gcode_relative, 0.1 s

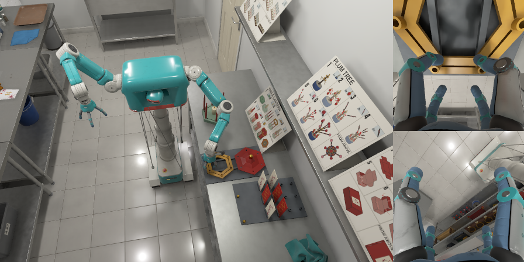R 293 -385 1284, 0 0 -100, 0 100 0, 126, tips 0 -73 123, 72 0 123, 0 72 123, -72 0 123. L 539 284 930, 0 0 -100, 71 71 0, 64, tips 0 39 124, 39 0 123, 0 -39 124, -39 0 123. Base. Camera 1344 52 2451, -58 10 -81, 17 98 0

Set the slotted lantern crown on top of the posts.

T2 G91 G1 X0.1 Y-0.4 Z-5.2 A0.0 B0.0 C0.0 S64.0
